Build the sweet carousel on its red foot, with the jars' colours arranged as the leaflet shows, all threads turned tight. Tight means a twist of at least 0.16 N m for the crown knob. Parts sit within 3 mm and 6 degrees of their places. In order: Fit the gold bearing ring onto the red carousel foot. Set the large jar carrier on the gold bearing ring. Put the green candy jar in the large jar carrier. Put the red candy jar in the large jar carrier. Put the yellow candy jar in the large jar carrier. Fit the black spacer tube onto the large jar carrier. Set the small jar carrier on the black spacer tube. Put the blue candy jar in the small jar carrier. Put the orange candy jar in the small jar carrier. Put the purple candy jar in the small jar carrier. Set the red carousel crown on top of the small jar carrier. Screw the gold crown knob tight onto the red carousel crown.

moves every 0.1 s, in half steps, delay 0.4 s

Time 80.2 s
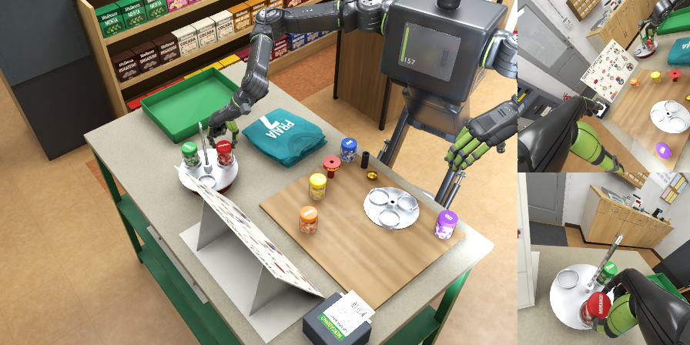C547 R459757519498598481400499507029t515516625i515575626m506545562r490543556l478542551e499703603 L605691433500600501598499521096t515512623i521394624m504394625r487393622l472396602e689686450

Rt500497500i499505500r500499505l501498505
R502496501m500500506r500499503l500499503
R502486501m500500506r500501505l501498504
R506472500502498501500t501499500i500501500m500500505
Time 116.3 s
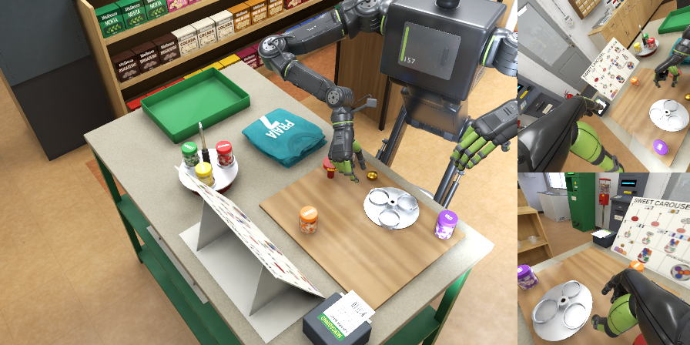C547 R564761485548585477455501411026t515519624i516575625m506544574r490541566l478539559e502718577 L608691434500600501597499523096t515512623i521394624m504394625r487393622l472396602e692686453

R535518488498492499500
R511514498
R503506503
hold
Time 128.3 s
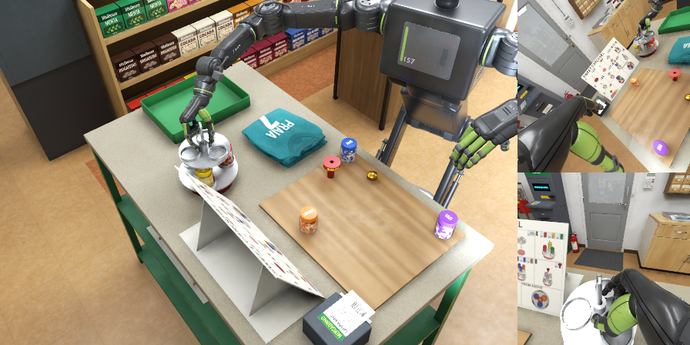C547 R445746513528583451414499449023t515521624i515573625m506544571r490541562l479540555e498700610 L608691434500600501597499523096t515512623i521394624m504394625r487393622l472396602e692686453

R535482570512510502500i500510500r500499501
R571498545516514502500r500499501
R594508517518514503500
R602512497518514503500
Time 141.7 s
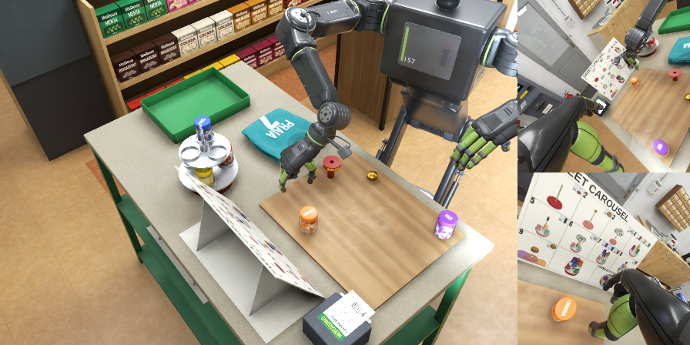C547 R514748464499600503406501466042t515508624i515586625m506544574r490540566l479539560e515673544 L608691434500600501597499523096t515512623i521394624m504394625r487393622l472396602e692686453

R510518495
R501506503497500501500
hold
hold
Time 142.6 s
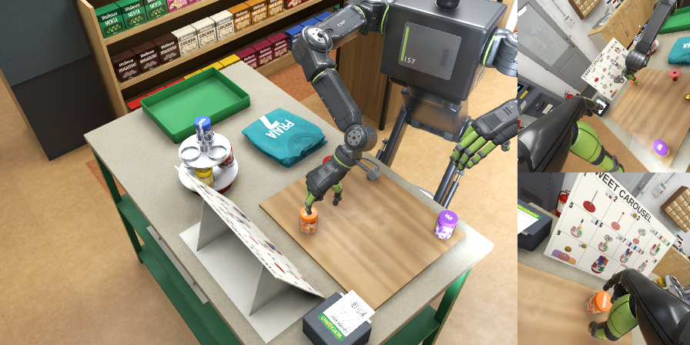C547 R528757455500600500407500464042t515508624i515586625m506544574r490540566l479539560e526681532 L608691434500600501597499523096t515512623i521394624m504394625r487393622l472396602e692686453

hold
hold
R488500508
R476502512
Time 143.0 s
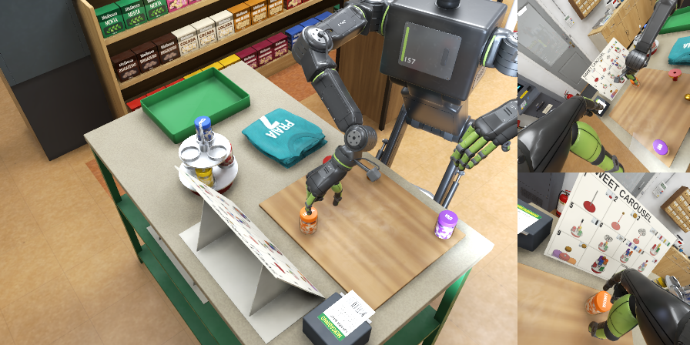C547 R528757455500600500407500464042t515508624i515586625m506544574r490540566l479539560e526681532 L608691434500600501597499523096t515512623i521394624m504394625r487393622l472396602e692686453

R464508516
R457514516
R470522512
R487528506t500505500i500495500
R497528503
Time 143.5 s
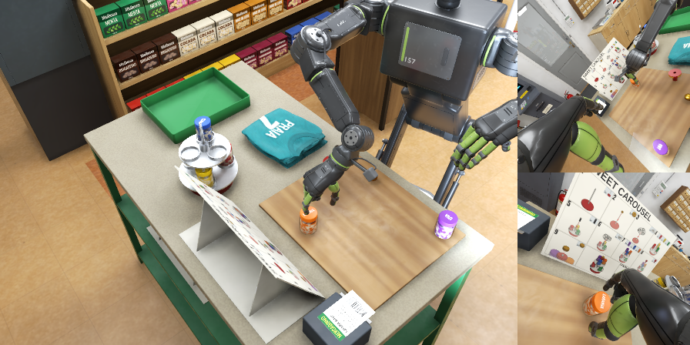C547 R526758455500600500407500464042t515508624i515586625m506544574r490540566l479539560e524681533 L609691434500600501597499523096t515512623i521394624m504394625r487393622l472396602e692686453

R501522503t500505500i500495500
R501510503t500504500i500495500
R499502504t500503500i500495500
Rt500503500i500495500
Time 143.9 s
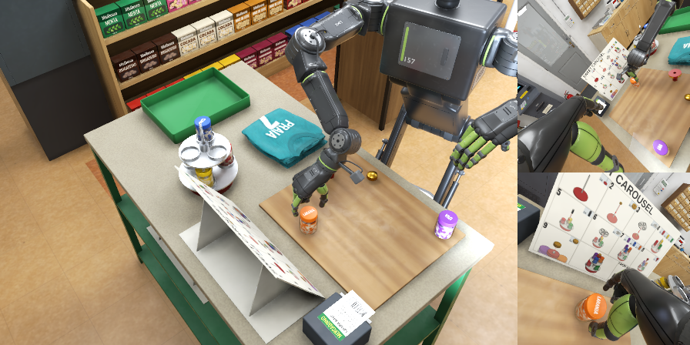C547 R519764458500600500407500464039t515510624i515583625m506544574r490540566l479539560e522685535 L608691434500600501597499523096t515512623i521394624m504394625r487393622l472396602e692686453

Rt500504500i500495500
Rt500504500i500499500
Rt500501500i500499500
Rt500505499i500493499m500500499r500500499l500501499
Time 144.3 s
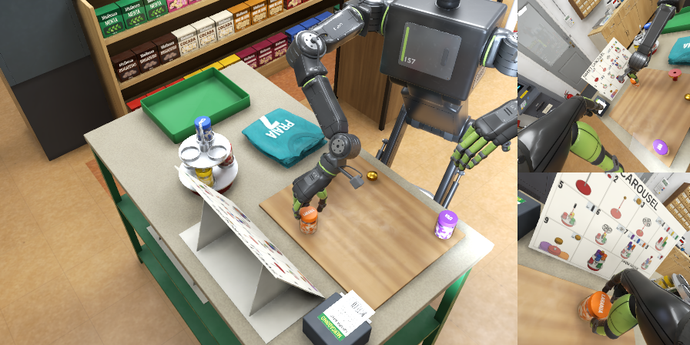C547 R519766457500600500407500464031t515515624i515577625m506544574r490540566l479539560e522686535 L608691434500600501597499523096t515512623i521394624m504394625r487393622l472396602e692686453

Rt501511499i501487498m500500497r500500497l501500497
Rt501514498i502485497
R500486504m500500497r500500497l501500497
R500470504t500515497i501485497m500500497r500500497l501500497
R497444503m500500497r500500497
R492422505500502500500t501515497m500500497r500500497l500500498
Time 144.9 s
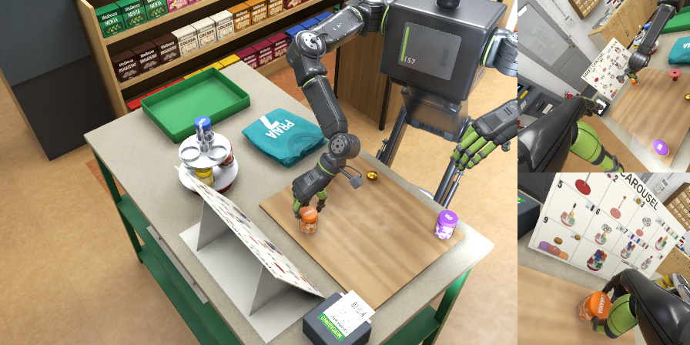C547 R519766457500600500407500464027t515517624i515575625m506544572r490540564l479539558e522686535 L608691434500600501597499523096t515512623i521394624m504394625r487393622l472396602e692686453

R475410514500504500500m500500497r500500497l500500498
R457412522500508500500
R437428529501512498500t501515498m500500497r500501497l500501498
R422444534501514498500
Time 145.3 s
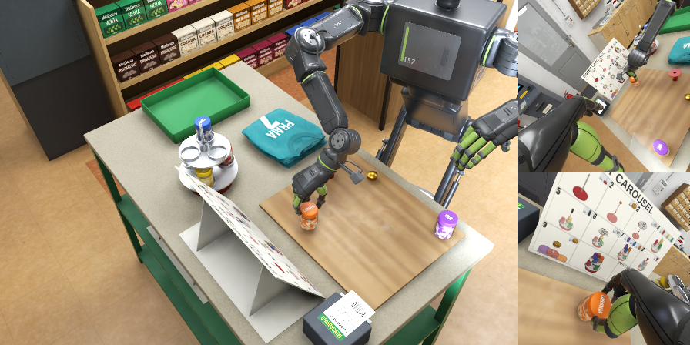C547 R519758458500600500407500464027t515517624i515574625m506544569r490540561l479539555e520680537 L608691434500600501597499523096t515512623i521394624m504394625r487393622l472396602e692686453

R413458537500514500500
R409464540500516500500m500501498r500501499l500501499
R409470542500516500500
R409470540499516502500
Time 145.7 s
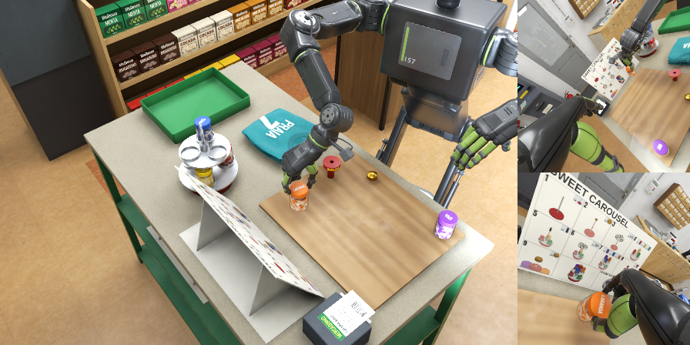C547 R508741462500600500404500471027t515517624i515574625m506544565r490540558l479540552e516672545 L608691434500600501597500523096t515512623i521394624m504394625r487393622l472396602e692686453

R409468540499518502500r499501499l500501499
R409468540500518500500
R407470541500516500500
R409470540500516500500
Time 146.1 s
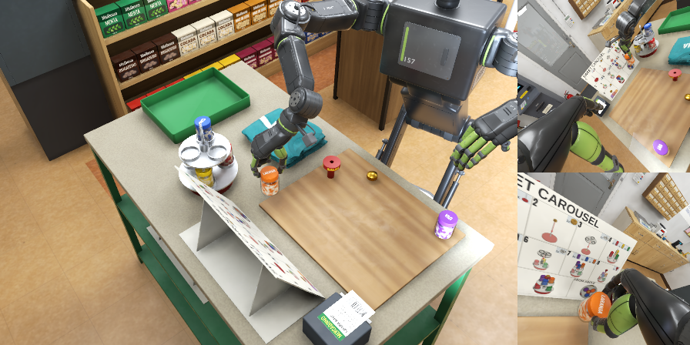C547 R488734470501600500402500482027t515517624i515574625m506545563r490541557l478541551e510671552 L608691434500600501597499523096t515512623i521394624m504394625r487393622l472396602e692686453

R409470540500516500500
R409470540499516502500
R409468540499516502500
R415470538499516502500
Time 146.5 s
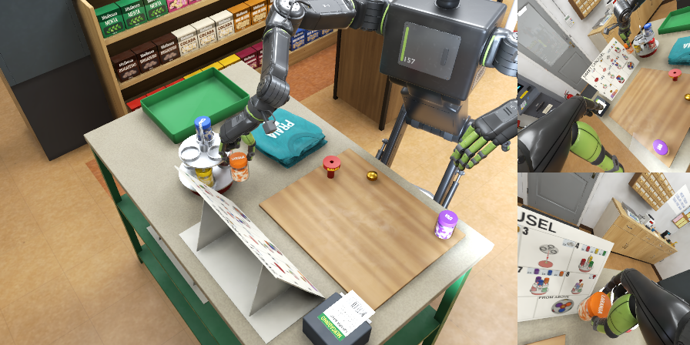C547 R468728478501600500400501495027t515517624i515574625m506545563r490542556l478542551e508671556 L608691434500600501597499523096t515512623i521394624m504394625r487393622l472396602e692686453

R440478532499512502500
R466486526499508502500
R477488521502506501500
R479490520502506501500
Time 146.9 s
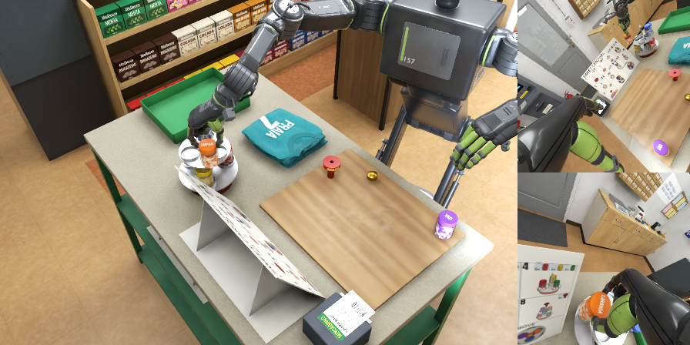C547 R447721486501600500400501508027t515517624i515574625m506545563r490542556l478542551e510674552 L608691434500600501597499523096t515512623i521394624m504394625r487393622l472396602e692686453

R479490520499506502500
R479490522499506502500e536528447
R486492525500506500500e520516471
R497492525499504502500
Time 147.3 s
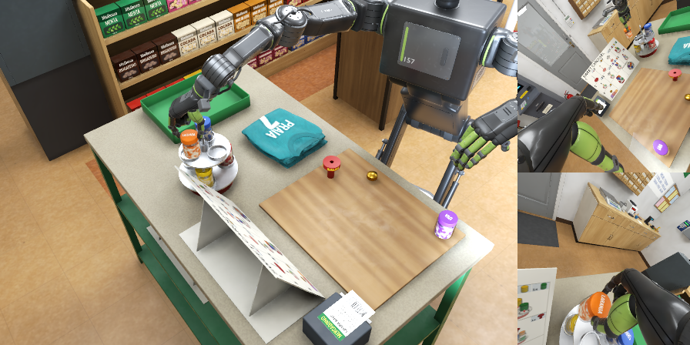C547 R438719491501600500401501514027t515517624i515574625m506545563r490542556l478542551e512676548 L608691434500600501597499523096t515512623i521394624m504394625r487393622l472396602e692686453

R500496534499504502500
R501500537500504500500
R502502533500506500500
R502500527
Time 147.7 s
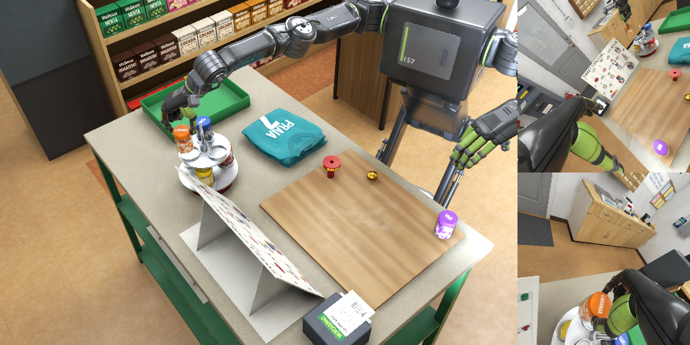C547 R434717495500600500402500518027t515517624i515574625m506545563r490542556l478542551e512677547 L608691434500600501597499523096t515512623i521394624m504394625r487393622l472396602e692686453

R502498527498504499500
R502512527499504497500t499515497r500501500
R502544522
R501562513500502500500
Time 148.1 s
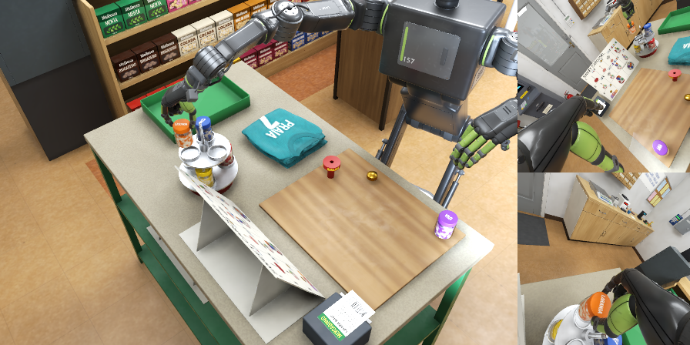C547 R434718502499600500402499522027t515517624i515574625m506545563r490542556l478542551e507673558 L608691435500600501597499523096t515512623i521394624m504394625r487393622l472396602e692686453

R500550506
R501528503t502515498
R504508501
hold
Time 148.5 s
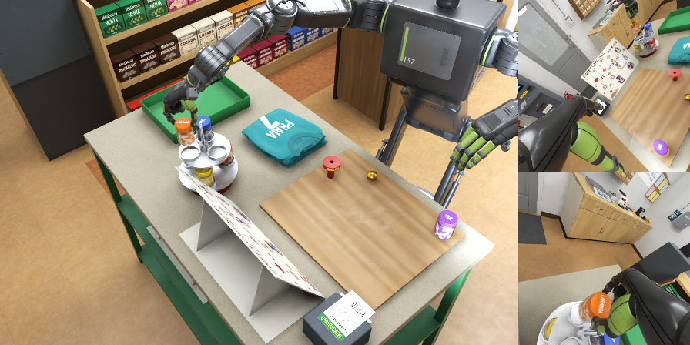C547 R434723506500600500403500523027t514517624i515574625m506545563r490543556l478542551e504674563 L608691434500600501597499523096t515512623i521394624m504394625r487393622l472396602e692686453

hold
hold
hold
hold
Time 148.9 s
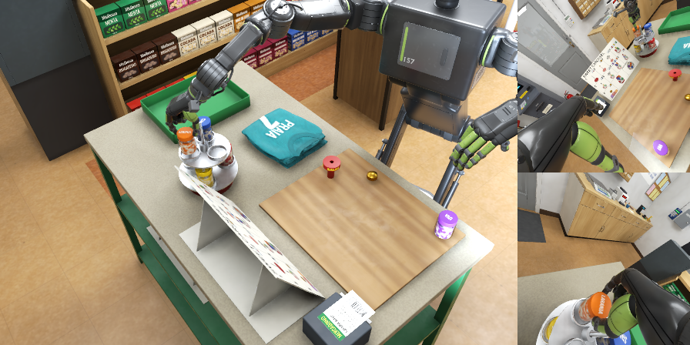C547 R434731506500600500403500524027t514517624i515574625m506545563r490543556l478542551e503677564 L608691434500600501597499523096t515512623i521394624m504394625r487393622l472396602e692686453

R504498501
hold
R504496501
hold
hold
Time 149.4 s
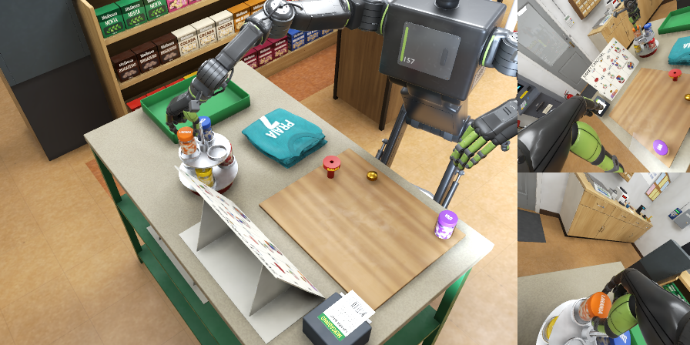C547 R434730506500600500403500524027t514517624i515574625m506545563r490543556l478542551e503677564 L608691434500600501597499523096t515512623i521394624m504394625r487393622l472396602e692686453

hold
R502500501
R503502499496500500500
R503504499
R502504501
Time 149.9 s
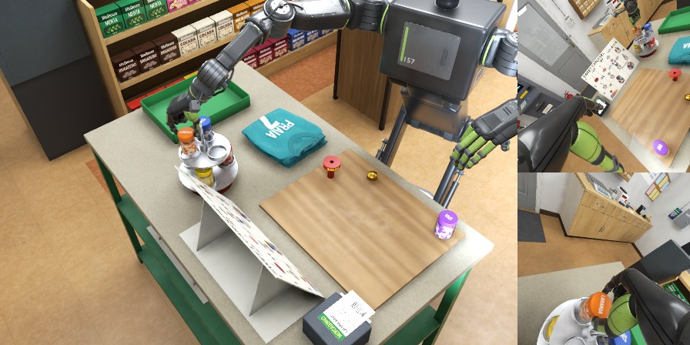C547 R434730506500600500403500524027t514517624i515574625m506545563r490543556l478542551e503677564 L608691434500600501597499523096t515512623i521394624m504394625r487393622l472396602e692686453

R502506501
R501508503
R501508503
R503506503
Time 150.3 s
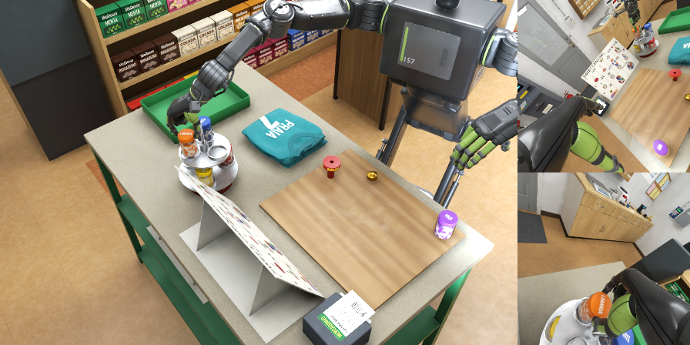C547 R434732505500600498403501524027t514517624i515574625m506545563r490543556l478542551e503677565 L608691434500600501597499523096t515512623i521394624m504394625r487393622l472396602e692686453

R503504503
R501506503t502513498i502488498
R501504503t501505499i501495499
R504502501t500499500i500501500
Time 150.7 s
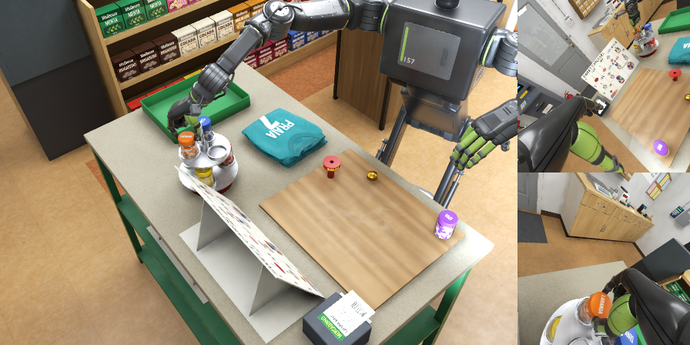C547 R434734505500600498403501524027t514517624i515574625m506545563r490543556l478542551e503678565 L608691434500600501597499523096t515512623i521394624m504394625r487393622l472396602e692686453

Rt499497500i499503500
Rt500495500i500504500
R501500503t500492500i500508500m500499504r500500503l500499503
Rt501495500m500498507r500499504
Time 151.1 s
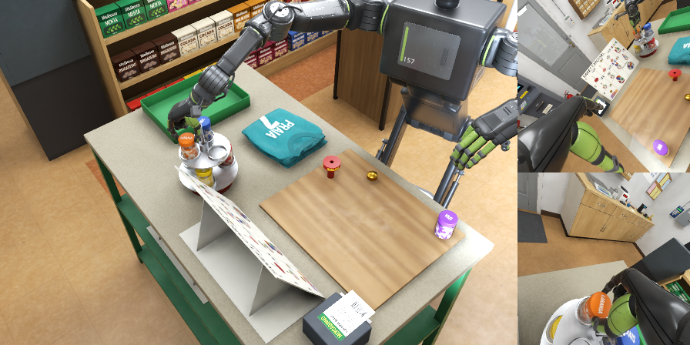C547 R434735505500600498403501524029t514517624i515575625m506545563r490543556l478542551e503679565 L608691434500600501597499523096t515512623i521394624m504394625r487393622l472396602e692686453

Ri500504500m500498508r500498507l501498506
Rm500500506l501499503
Rm500501504r500501503
Rm500501503r500500502l500500502
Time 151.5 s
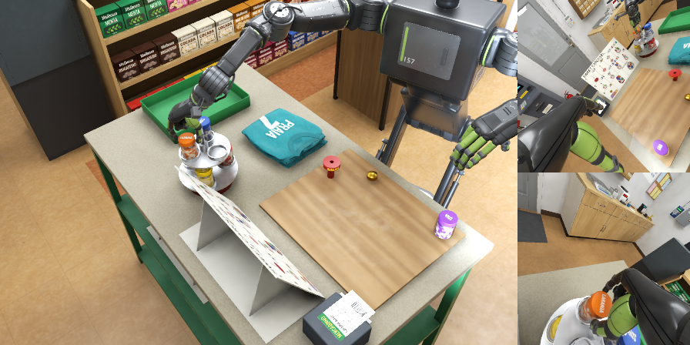C547 R434736505500600498403501524039t514510624i515583625m506544567r490542558l478541553e503679564 L608691434500600501597499523096t515512623i521394624m504394625r487393622l472396602e692686453

R501492503r500500502
R500480504
R512468502499496502500t500499500i500502500l500500502
R536456497499490502500r500499501
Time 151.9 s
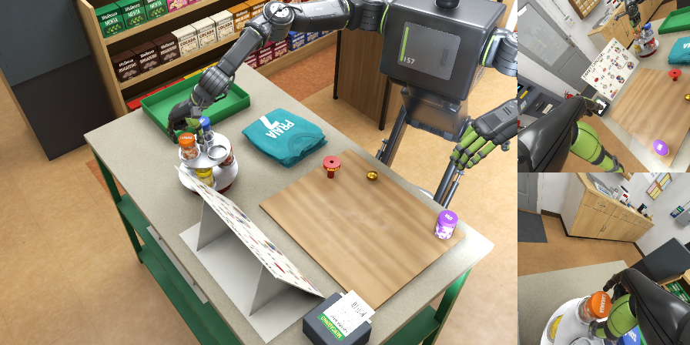C547 R434736505500600498403501524040t515509624i515584625m506544573r490542563l478540556e503679564 L608691434500600501597499523096t515512623i521394624m504394625r487393622l472396602e692686453

R562458490501480503500
R586482482505472504500
R599506476504466506500l501499500e498476532
R605514474504464506500
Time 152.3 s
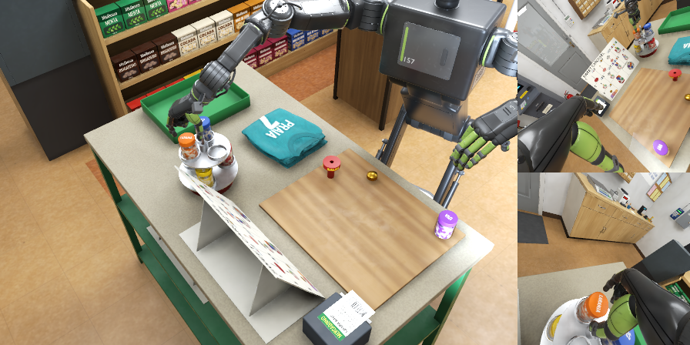C547 R438730505499600498402500520041t515509624i515585625m506544574r490541565l478540559e502675568 L608691434500600501597499523096t515512623i521394624m504394625r487393622l472396602e692686453

R606516475505464504500
R604514476505466504500
R604514476504466506500
R605514474504464506500
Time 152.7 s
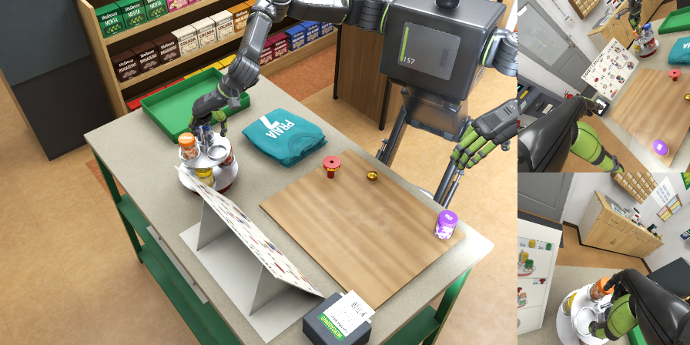C547 R458729500495600500400495496042t515508624i515586625m506544574r490540566l479539559e501669576 L608691434500600501597499523096t515512623i521394624m504394625r487393622l472396602e692686453

R604514476505464504500
R606514477505466504500
R606516477505466504500
R604516476505464504500e515490461
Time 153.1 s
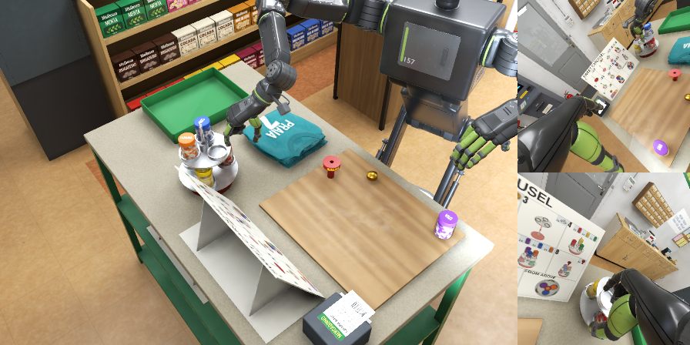C547 R481733494490599502405491470042t515508624i515586625m506544574r490540566l479539559e502667576 L608691434500600501597499523096t515512623i521394624m504394625r487393622l472396602e692686453

R604516476504464506500
R603514478504466506500
R606516477505466504500
R604512476505464504500
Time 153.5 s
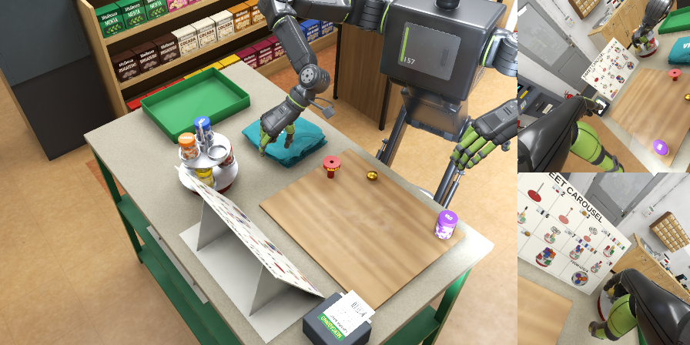C547 R504736488486599502417489445042t515508624i515586625m506544574r490540566l479539559e504666570 L608691434500600501597499523096t515512623i521394624m504394625r487393622l472396602e692686453

R605514479504464506500
R603516478504464506500
R603514478505464504500
R601512477505466504500
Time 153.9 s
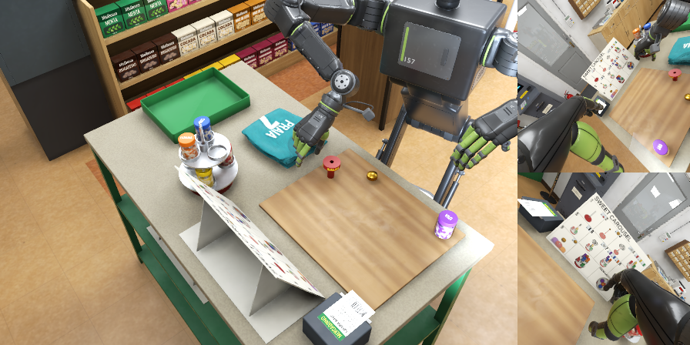C547 R526740482481598502435489425042t515508624i515586625m506544574r490540566l479539559e509665559 L608691434500600501597499523096t515512623i521394624m504394625r487393622l472396602e692686453

R603514478502466505500e549502440
R603516478502464505500
R600514479504464506500
R603514478504466506500
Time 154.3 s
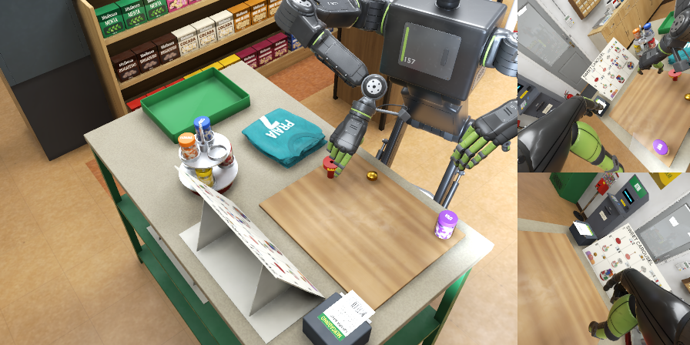C547 R549743477476597500458489410042t515508624i515586625m506544574r490540566l479539559e518665546 L608691434500600501597499523096t515512623i521394624m504394625r487393622l472396602e692686453

R603514478505466504500
R603514478505464504500e545536455
R600514479502464505500e536564458
R599514478502466505500e532582461
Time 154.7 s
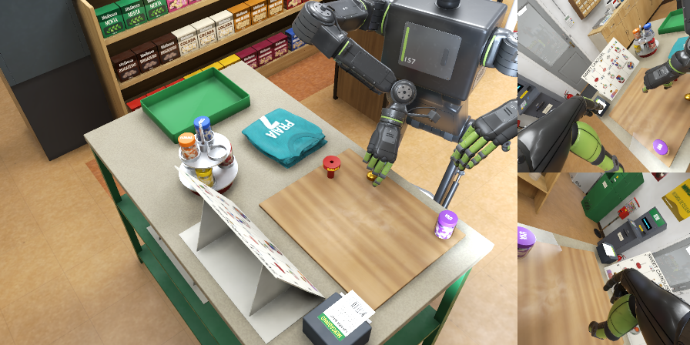C547 R572747471472596496484491402042t515508624i515586625m506544574r490540566l479539559e530666533 L608691434500600501597499523096t515512623i521394624m504394625r487393622l472396602e692686453

R600514479502466505500e540584464
R600514479502466505500e549584468
R600514479504466506500e553586474 Le500500500
R592512480502468505500e555582481
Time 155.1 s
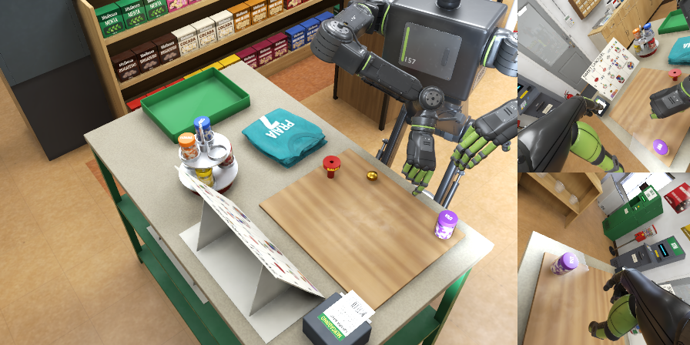C547 R595750466470595491512495401042t515508624i515586625m506544574r490540566l479539559e539679524 L608691434500600501597499523096t515512623i521394624m504394625r487393622l472396602e691686453

R575514484501472503500e549576489
R544518491502484501500e533564498
R516518498500494500500e516544502
R503510503e506522502
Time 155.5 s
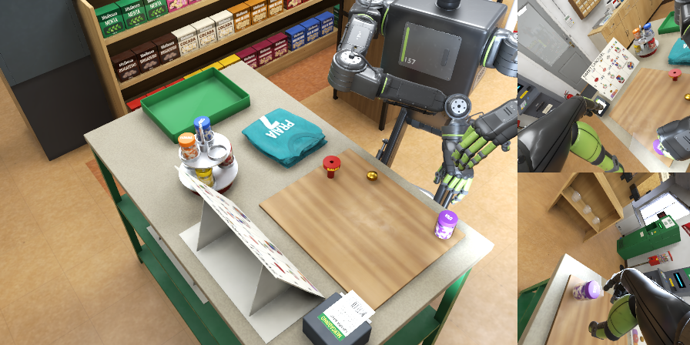C547 R617754460469594487536499407042t515508624i515586625m506544574r490540566l479539559e551697518 L609691434500600501597499523096t515512623i521394624m504394625r487393622l472396602e691686453

hold
hold
hold
hold
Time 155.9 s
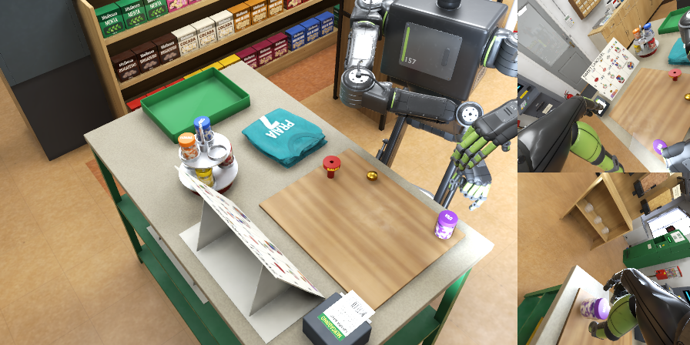C547 R623757459469594485544500410042t515508624i515586625m506544574r490540566l479539559e556706518 L608691434500600501597499523096t515512623i521394624m504394625r487393622l472396602e691686453

hold
hold
R497496503
hold
R499498504
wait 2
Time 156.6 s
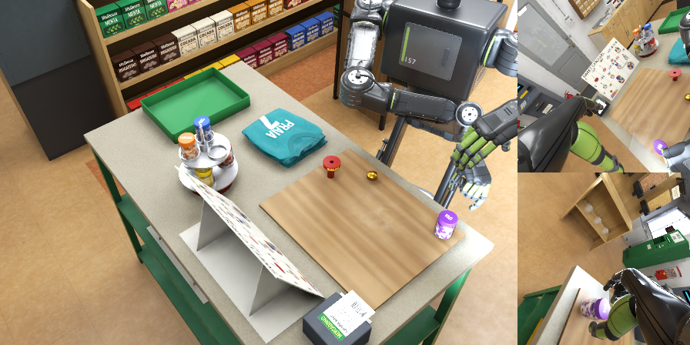C547 R623757459469594485544500410042t515508624i515586625m506544574r490540566l479539559e555706518 L608691434500600501597499523096t515512623i521394624m504394625r487393622l472396602e691686453

R494498498
R488500491
R476502478
R464504467
R462508466
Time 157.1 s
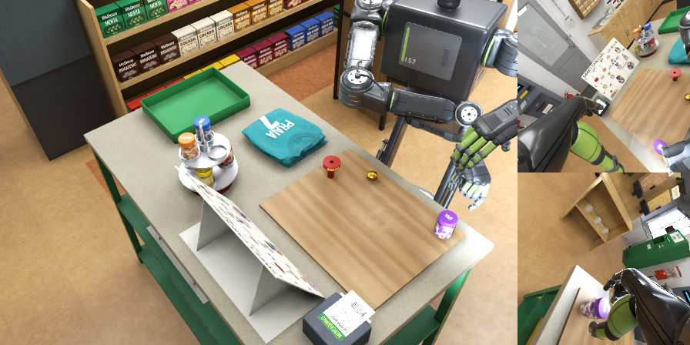C547 R622757458469594485544500410042t515508624i515586625m506544574r490540566l479539559e555706518 L608691434500600501597499523096t515512623i521394624m504394625r487393622l472396602e691686453

R470512471
R482520485
R493528497t500503500i500496500e503522503
R497526501t500505500i500494500e504530506
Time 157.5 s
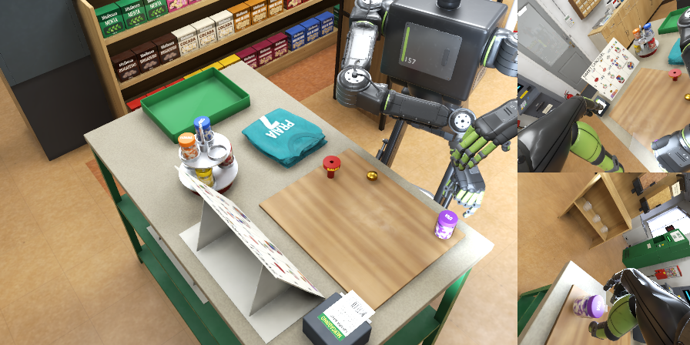C547 R616759452469594485543500410042t515508624i515586625m506544574r490540566l479539559e552706518 L608691434500600501597499523096t515512623i521394624m504394625r487393622l472396602e691686453

R499520502e507528505
R499510504t500504500i500495500e506516502
R499504504t500503500i500495500
Rt500503500i500495500
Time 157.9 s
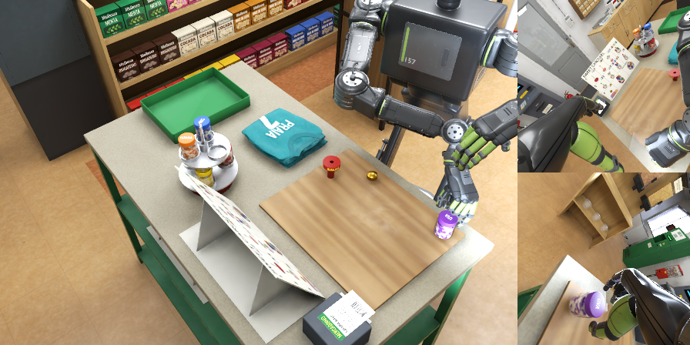C547 R614764449470594485544500410039t515509624i515584625m506544574r490540566l479539559e552708519 L608691434500600501597499523096t515512623i521394624m504394625r487393622l472396602e691686453

Rt500504500i500499500
Rt500504500i500501500
Rt500504500
Rt501500500
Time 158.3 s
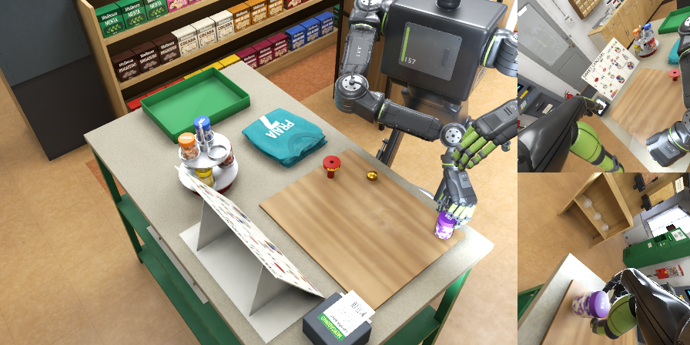C547 R613766449470594485544500410031t515515624i515577625m506544574r490540566l479539559e553712520 L608691434500600501597499523096t515512623i521394624m504394625r487393622l472396602e691686453

Rt501504500i501494500
R501496503t501509499i502489499m500500497r500500498l500501498
R501486503t501514498i502485498r500500497l501500497
R499472504m500500497l501500497
R484450509500502500500t501516497i501485497m500500497r500500497l501501497
R466432515500506500500m500500497r500500497l501500498
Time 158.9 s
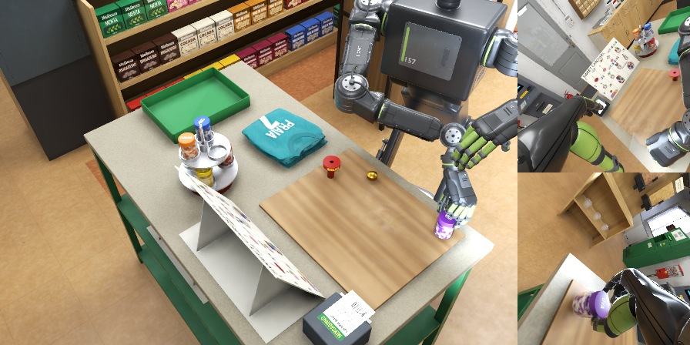C547 R613766449470594485544500410028t515518624i515577625m506544574r490540566l479539559e553712520 L608691434500600501597499523096t515512623i521394624m504394625r487393622l472396602e691686453

R439436524500512500500m500500497l500500498
R417450532500518500500m500500497r500500497l500500498e437482525
R405458536500520500500
R404462538500520500500m500500497r500501497l500501498
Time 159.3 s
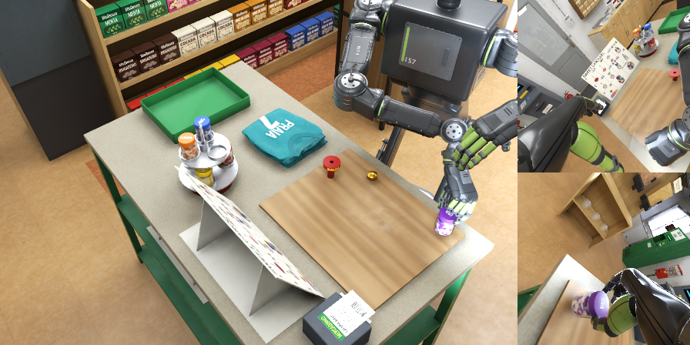C547 R611759450469594486542500409026t515519624i515576625m507544570r490540562l479540555e548707520 L609691434500600501597499523096t515512623i521394624m504394625r487393622l472396602e691686453

R404462538500522500500
R405462536502522501500m500500497
R405462536502520501500m500501498r500501499l500501499e445482543
R405460536499520502500e448486546
